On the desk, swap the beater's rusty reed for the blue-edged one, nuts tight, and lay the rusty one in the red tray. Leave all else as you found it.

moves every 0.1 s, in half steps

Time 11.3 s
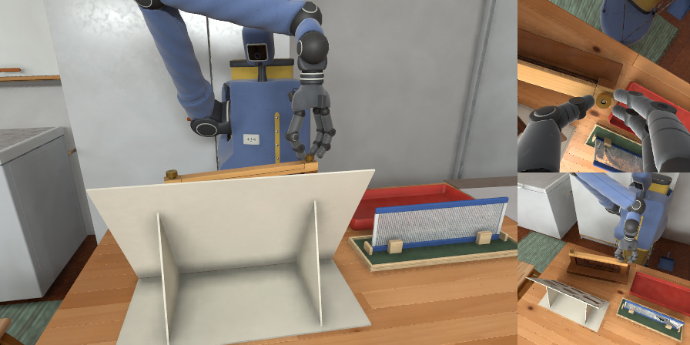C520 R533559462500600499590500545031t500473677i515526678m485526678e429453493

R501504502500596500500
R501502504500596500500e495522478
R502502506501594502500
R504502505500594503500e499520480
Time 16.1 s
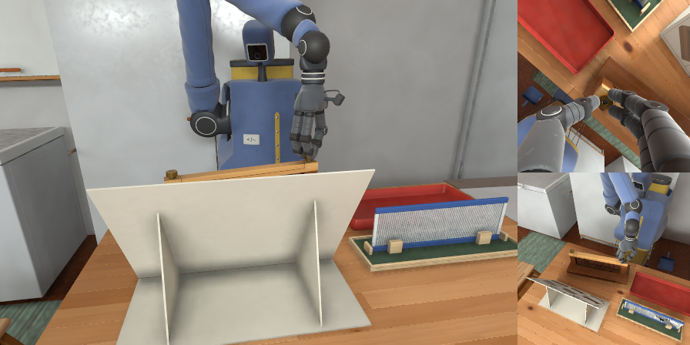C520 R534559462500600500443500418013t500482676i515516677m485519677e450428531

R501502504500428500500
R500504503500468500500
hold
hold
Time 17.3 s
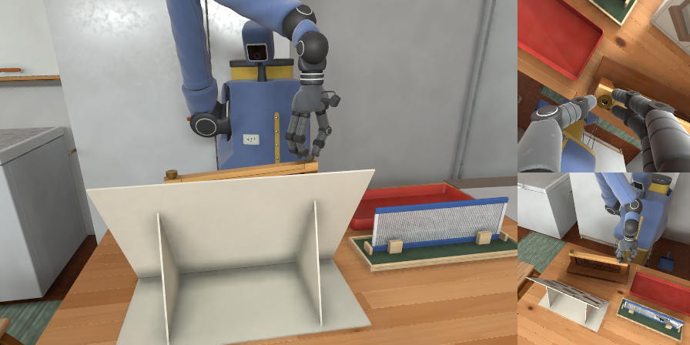C520 R534560462501600501415501447027t500475676i515524677m485526678e442433521

R505502503498600501500i500504500
R504500502498598501500
R501502502501598502500e483520467
R501502502501598502500
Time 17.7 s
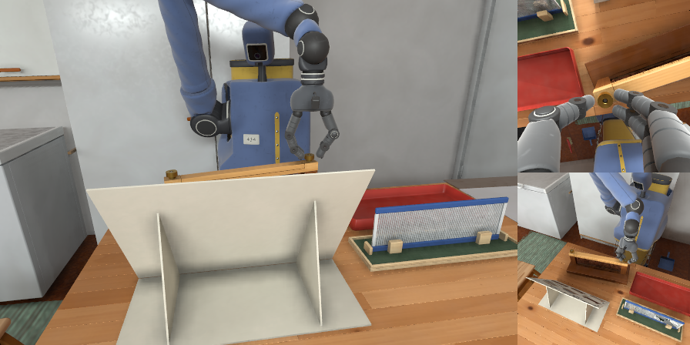C520 R534560462501600501402501520031t500473676i515526677m485526678e437437513

R503502500498598501500
R503502500498596501500
R501502502498596501500i500500501e488520473
R501502502498598501500
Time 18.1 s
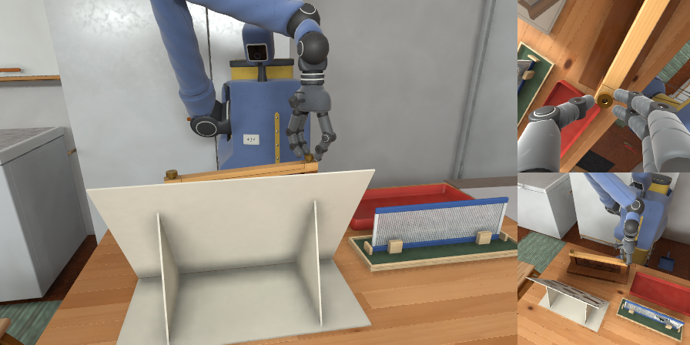C520 R534560461501600499442501582031t500473676i515526678m485526678e433443506

R501502502501598502500e490522472
R501502502501598502500
R501502502498598501500
R500502503498598501500e490520475
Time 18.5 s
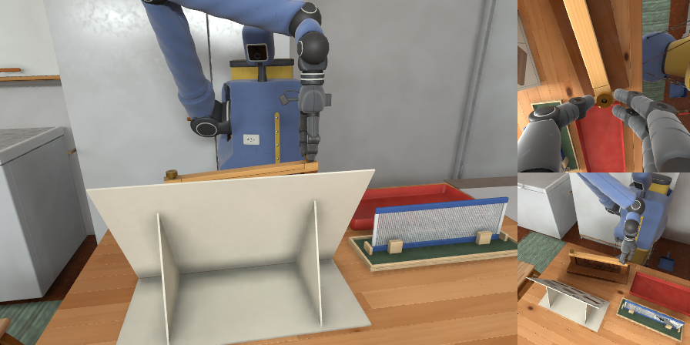C520 R534560461500600499515500599031t500473676i515526678m485526678e430448499

R500502503501594502500
R501502504501588502500e496514485
R503502503498584501500e499504496
R501502504498586501500
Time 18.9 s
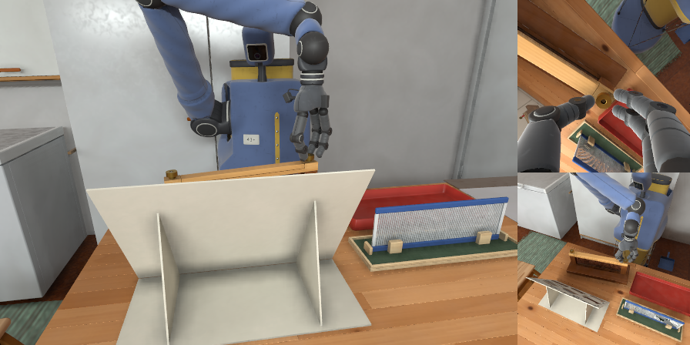C520 R534559461500600499574500568031t500473676i515526678m485526678e429451495

R501502504500592500500e493518479
R501504502500596500500
R503502503500594500500
R501502504501592502500e498520481
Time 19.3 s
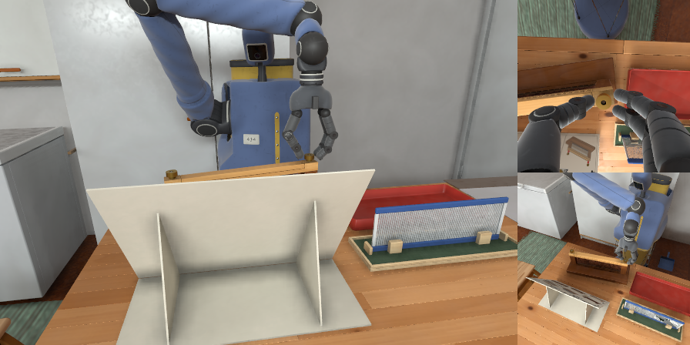C520 R533560461500600500600500501031t500473676i515526678m485526678e427457490

R501502504500594503500
R504502505498592501500e499518483
R503502503498592501500
R503502503500584500500
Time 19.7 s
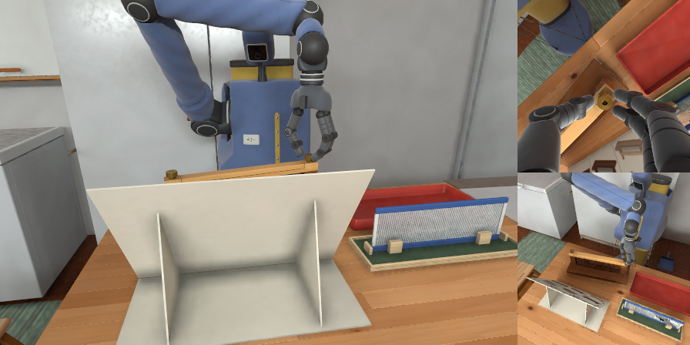C520 R533560462500600500577500436031t500473676i515526678m485526678e427461486

R503502503500550500500e498508491
hold
hold
hold
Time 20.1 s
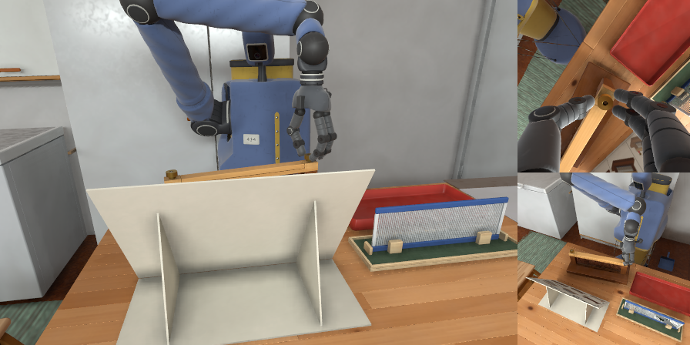C520 R533560462500600500567500426031t500473676i515526678m485526678e427462484

R501502502500506500500t500504501i500494500m500496501e501494507
R501502502500510500500e500488513
R503500503500508500500t500505500i500494500m500496500
R503500503t500506500i500494500m500494500
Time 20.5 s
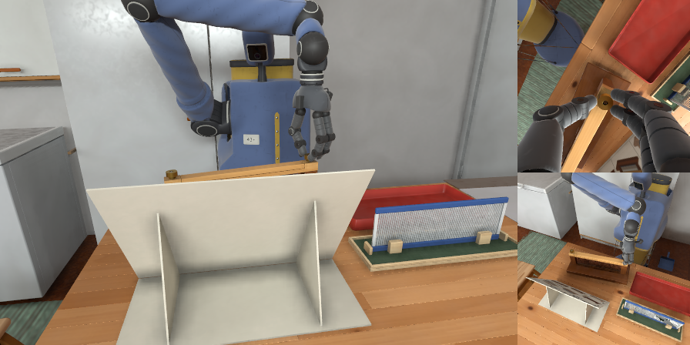C520 R533560462500600500563500422023t500477677i515521678m485523678e427460486

Rt500506500i500494500m500494500
Rt500506500i500494500
Rt500503499i500498499m500498499
Rt500508496i500495497m500494497
Rt500512494i500491496m500490496
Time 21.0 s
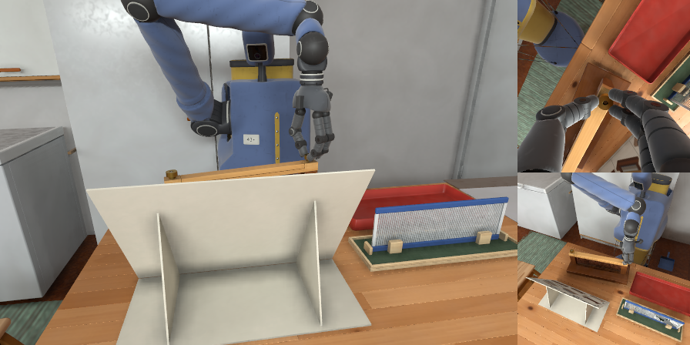C520 R533560462500600500563500422016t500480677i515517678m485520678e427461486

R501502502500494500500t500514494i500490496m500489496e502490509
R501500502500464500500t500513495e505474525
R501500502500432500500
R503500500500416500500e505476525
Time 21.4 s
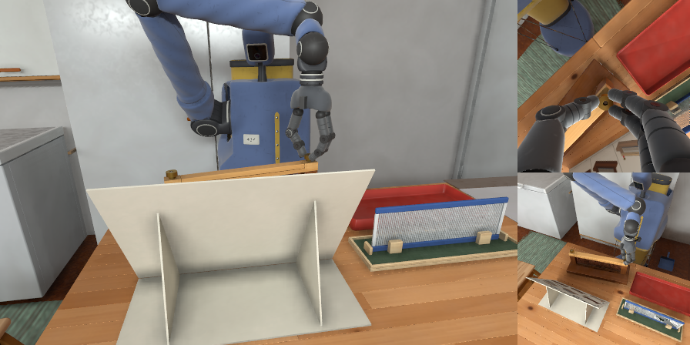C520 R533560462500600500586500449015t500481676i515516678m485519678e428457489

R503500500500408500500
R503500500500408500500e506476526
R504500499500412500500
R504500499499414498500
